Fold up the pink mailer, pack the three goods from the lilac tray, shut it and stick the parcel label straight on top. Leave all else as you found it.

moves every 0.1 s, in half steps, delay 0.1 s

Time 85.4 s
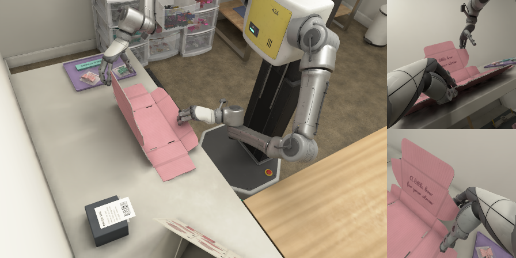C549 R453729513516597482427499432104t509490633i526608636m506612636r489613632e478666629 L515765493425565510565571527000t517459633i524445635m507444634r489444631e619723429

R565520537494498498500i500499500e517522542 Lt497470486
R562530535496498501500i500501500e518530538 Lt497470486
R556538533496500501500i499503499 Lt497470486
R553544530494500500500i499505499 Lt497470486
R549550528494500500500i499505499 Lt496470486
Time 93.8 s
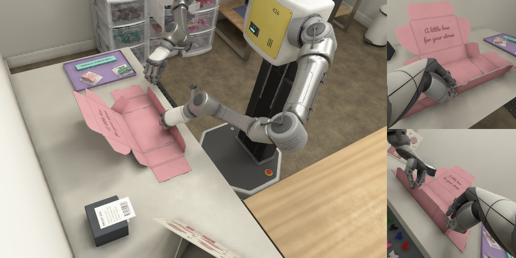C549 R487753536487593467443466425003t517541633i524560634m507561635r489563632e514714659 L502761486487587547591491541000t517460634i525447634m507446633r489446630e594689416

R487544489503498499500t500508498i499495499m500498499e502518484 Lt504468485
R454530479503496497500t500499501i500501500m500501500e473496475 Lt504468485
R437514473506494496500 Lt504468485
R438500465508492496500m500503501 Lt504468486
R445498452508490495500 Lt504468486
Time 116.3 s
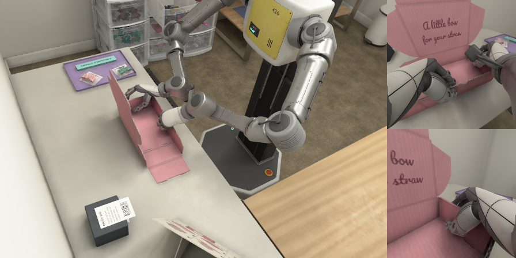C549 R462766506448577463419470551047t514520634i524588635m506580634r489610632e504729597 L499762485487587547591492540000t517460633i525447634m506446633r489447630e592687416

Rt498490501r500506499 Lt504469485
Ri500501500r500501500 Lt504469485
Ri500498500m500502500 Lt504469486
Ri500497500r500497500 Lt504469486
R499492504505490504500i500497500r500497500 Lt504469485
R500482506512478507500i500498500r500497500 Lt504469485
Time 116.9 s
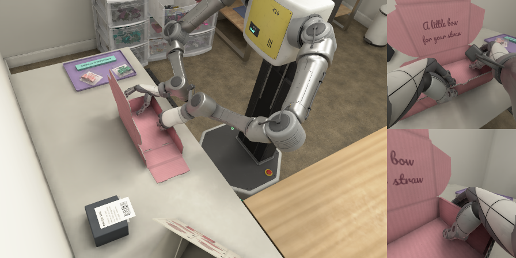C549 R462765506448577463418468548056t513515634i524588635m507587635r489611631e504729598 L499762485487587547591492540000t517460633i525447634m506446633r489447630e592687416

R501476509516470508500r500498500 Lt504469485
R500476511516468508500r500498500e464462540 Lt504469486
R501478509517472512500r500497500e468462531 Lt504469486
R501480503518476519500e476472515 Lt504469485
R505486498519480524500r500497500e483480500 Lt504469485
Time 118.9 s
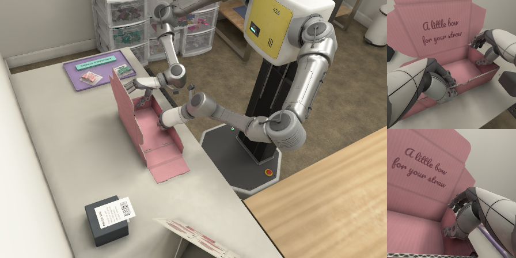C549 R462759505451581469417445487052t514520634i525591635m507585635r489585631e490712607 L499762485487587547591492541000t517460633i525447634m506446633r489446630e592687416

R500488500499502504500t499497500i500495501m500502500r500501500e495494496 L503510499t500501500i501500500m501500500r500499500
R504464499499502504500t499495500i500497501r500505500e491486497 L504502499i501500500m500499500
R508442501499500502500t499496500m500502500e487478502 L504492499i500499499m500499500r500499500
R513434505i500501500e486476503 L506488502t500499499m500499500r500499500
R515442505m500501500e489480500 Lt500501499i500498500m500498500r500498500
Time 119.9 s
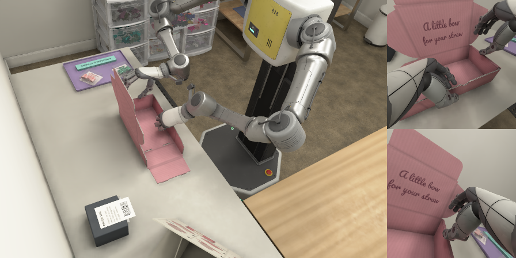C549 R464744505448580468419443488057t513514634i525588636m507588635r489588631e487707608 L500761484488587547591491541024t515471634i525431635m507431634r489432631e593686416

Lm500499501
Lt500498500
R503498503
hold
R501498503
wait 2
R516492504500492489500t500503500i500497500m500498500r500498500 L503480491
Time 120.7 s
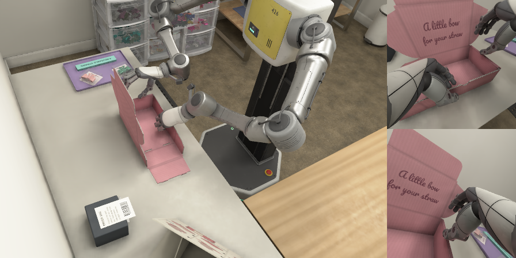C549 R464744506448580468419443488057t513514634i525588636m507588635r489588631e487707608 L500761484488587547591491541022t515468634i525430635m507430635r489430631e593686416

R530484505499484478500t501506500i500494500m500494500r500494500 L507460481
R538480505499482472500t501509500i500491500m500491500r500491500 L514446473497500501500e514446479
R538482505502482471500t502510500i500490500m500490500r500490500 L521446471494502504500
R537482505502480471500t501503500i500494500m500495500r500496500 L534454472486508510500
R535486502500480470500t500503500i500495500m500495500r500496500e487464529 L547466475478512513500
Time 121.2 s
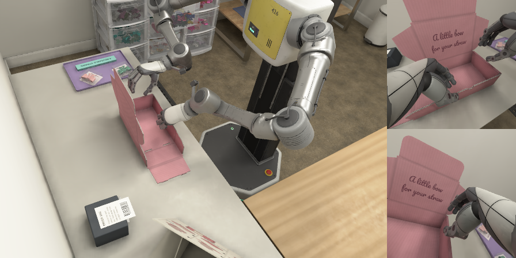C549 R473741506471588463411461476036t514524634i525577636m507577635r489578631e484701616 L503750478486589544591495540022t515468634i525430635m507430635r489430631e599676410

R533492502500480470500t500502500r500497500 L554474479474514514500
R532500501500480470500t500499500m499500500 L556480482473514516500
R528510499500480470500t500505499i499496499m500498499 L555484484475514516500
R525516496499480472500t500501500i500500499m500499500 L556486486475514516500
R524526494499480472500t500501500i500499500m501500500 L557486484473516516500e550490491
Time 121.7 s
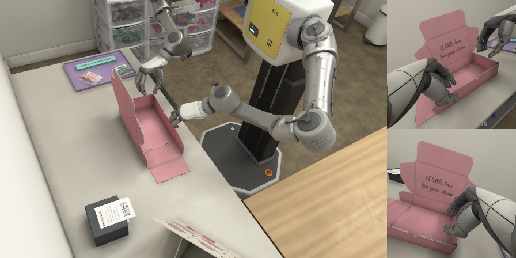C549 R482742506503592461410486459029t515527634i525572635m506574635r489574631e483694623 L517744472477594524595517527022t515468634i525430635m507430635r489430631e614674406

R522532493500480470500t500505499i500498500m500499500 L555488484473516516500
R519536494500482470500t501510498i499495499m500497499 L554498481476514515500
R517534493499484472500t500500501i500502500m500500501e492482497 L551512478478512513500
R510520495500490483500m500501501e494486494 L533530478487508508500
L515542482
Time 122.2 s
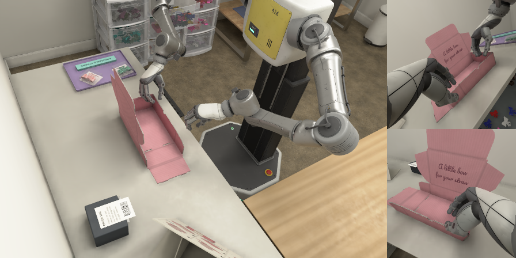C549 R488750504532588464417508445024t515531634i524571635m507573635r489574631e482691624 L530744466466594506594534510022t515468634i525430635m507430635r489430631e628675405

L503530491
R501500503t500499500
L501500503
hold
R502500501t501503500i500499501m500497500r500499500
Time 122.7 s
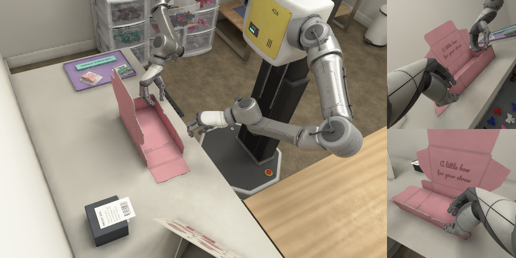C549 R488750504533587464417509444029t515528634i525573635m507573636r489574631e482691624 L530749464466594506594534509022t515468634i525430635m507430635r489430631e629677406

R508514495t500502500m500499500r500496500
R514528486t501508498i500497499m500497499
R516534485t500501500i500497500m500498500r499500500
R516534486t500504499i500496499m500498499r500499500
R514528490t500508498i500494499m500497499
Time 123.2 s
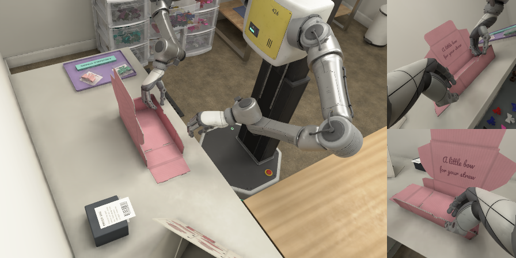C549 R491757501533587464417509444021t516533634i525570636m507570635r489572631e484697620 L530749464466594506594534509022t515468634i525430635m507430635r489430631e629677406

R511520493t500499500i501500500m500500501
R505512498i500502501m500501501
hold
hold
hold
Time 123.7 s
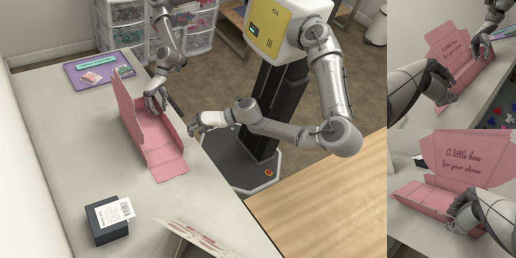C549 R493761499533587464417509444021t516532634i525570636m507570636r489570631e485700619 L531749464466594506594534509022t515468634i525430635m507430635r489430631e629677406

R501498503
Rt500500501i500497500m500498500r500499500 Lt500498500i500501500m500502500r500502500
Rt501504501i500494500m500494500r500496500 Lt501495500i500504500m500505500r500505500
Ri500493500 Lm500505500r500505500
Rt501506500i500493500m500494500r500496500 Lt501495500i500504500m500505500r500505500
Rt501506500i500493500m500494500r500496500 Lt501496500i500504500m500504500r500504500
Rt501506500i500493500m500494500r500496500 Lt500500499i500500501m500501500
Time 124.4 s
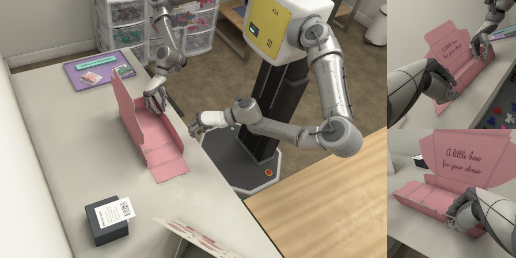C549 R493761499533587464417509444007t516538635i525560636m507562636r489565631e485700619 L531749464466594506594534509009t516462634i525436635m507437636r489437631e629677406

Rt501506499i500494499m500494499r500496500 Lt500494498i499503499m500502499r500501500
Ri499496498m500499499r500495500 Lt500499500i500501500m500501500
Rt502518493i498490495m500497497r500492500 Lt500499500i500502499m500501500
Rt504530486i496483492m499493496r500492500 Lt500494498i500505499m500503499
Rt504535481i495479489m499491495 Lt501486495i499509497m500504498
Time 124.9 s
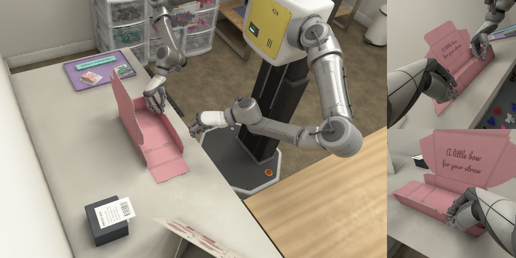C549 R493761499533587464417509444000t517543634i524557636m506557634r489556632e485700619 L531749464466594506594534509003t517458633i525439635m507439635r489438631e629677406

Rt504534482r500494497 Lt501489496i499507498
Rt504534482i496478489m500491495r500493497 Lt500495499i499503499
Rt504534482i494479490m500491496 Lt498508503i500497501m500496501
Rt504534482r500494497 Lm500496502
Rt504534482 Li501497501
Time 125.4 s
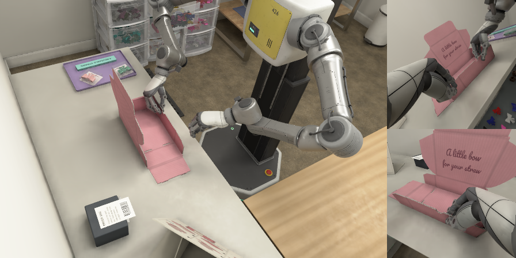C549 R493761499533587464417508444000t517543634i526556635m507556634r489555632e485701619 L531749464466594506594534509002t517458634i524440635m507439635r489438631e629677406

Rt504534482m499492496
Rt504534482 L502502501
R501504503t504534482 L502520501
R501510503t504534482 L502538501
R502514501t504535482 L502542501e494528506
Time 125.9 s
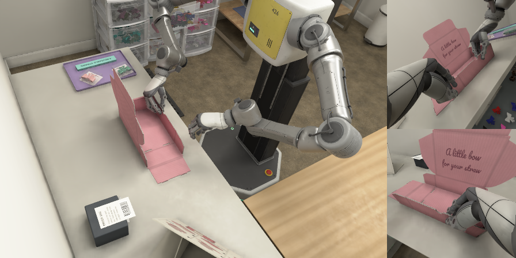C549 R493761499533587464417508444000t517543634i526556635m507556634r489555631e485701619 L531754464466594506594534509006t517460634i525438635m507438636r489438631e629680406

R502520501t504535482 L500536500
R501526503t504535482i494480490m499493497r500495498 L499520502
R501530503t504535482m499492496r500496498 L500508500
R501530503t504535482 L499502497500498500500
Rt504535482 L498500499
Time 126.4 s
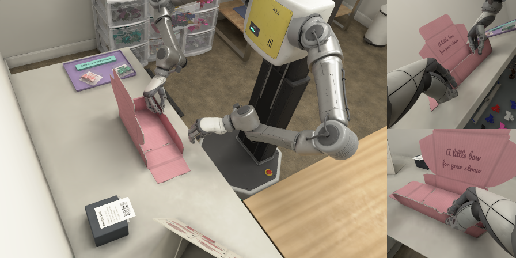C549 R492761499533587463418507444000t517542634i525555635m506555633r489554630e485702619 L531759464465594506594534510006t517460634i525438635m507438636r489438631e629684407

Rt504535482
Rt504535482r500497499
Rt504535482
Rt504535482
Rt504535482 L498498499
Rt504535482
Rt504535482
Rt504535482
Rt504535482
Rt504535482
Rt504535482 L488506493
Rt504535482 L466516481
